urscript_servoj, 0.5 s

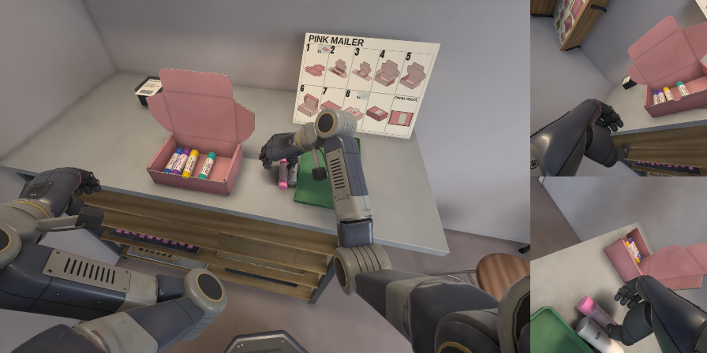R joints 1 39 -4 81 35 -91 -74, 581 -95 896, 33 -5 -94, 17 98 1, 42, tips 15 18 125, 21 76 126, 4 75 125, -13 76 121, -28 78 110. L joints -29 37 65 140 -1 -104 -38, 412 309 1022, 37 6 -93, -91 -16 -38, 29, tips 15 -25 124, 21 -69 125, 4 -68 125, -12 -69 122, -27 -71 109. Torso joints 558. Base. Head -6 50. Camera 110 -7 1415, 64 -6 -77, -10 -100 0
servoj([0.0241, 0.6776, -0.0764, 1.4074, 0.6095, -1.5825, -1.2974]) # right
rq_move(143) # right
set_thumb([0.015, 0.018, 0.125]) # right
set_index([0.021, 0.076, 0.126]) # right
set_middle([0.004, 0.075, 0.125]) # right
set_ring([-0.013, 0.076, 0.121]) # right
set_little([-0.028, 0.078, 0.110]) # right
servoj([-0.5011, 0.6379, 1.1324, 2.4399, -0.0126, -1.8175, -0.6715]) # left
rq_move(178) # left
set_thumb([0.015, -0.025, 0.124]) # left
set_index([0.021, -0.069, 0.125]) # left
set_middle([0.004, -0.068, 0.125]) # left
set_ring([-0.012, -0.069, 0.122]) # left
set_little([-0.027, -0.071, 0.109]) # left
set_torso([0.558])
set_base([0.000, 0.000, 0.0000])
set_head([-0.0971, 0.8710])

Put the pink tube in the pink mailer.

servoj([0.0103, 0.6453, -0.0837, 1.3822, 0.6021, -1.5243, -1.3139]) # right
rq_move(142) # right
set_thumb([0.015, 0.017, 0.125]) # right
rq_move(179) # left
set_thumb([0.015, -0.024, 0.124]) # left
set_base([0.000, 0.000, 0.0001])
set_head([-0.0961, 0.8697])
